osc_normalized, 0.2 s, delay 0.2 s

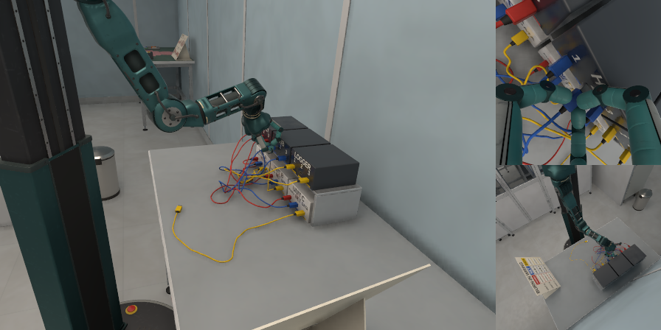R 441 382 156, 49 29 -82, 79 -54 29, 11, tips 0 -18 136, 6 4 132, -14 8 135. Base. Camera 590 -701 596, -19 88 -42, 97 23 3

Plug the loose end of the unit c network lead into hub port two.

[-0.010, -0.027, -0.023, 0.062, -0.082, -0.001, 1.00, 0.000, 0.000, 0.000, -0.003, -0.007, -0.001, 0.000, 0.000, 0.000, 0.000, 0.000, 0.000]
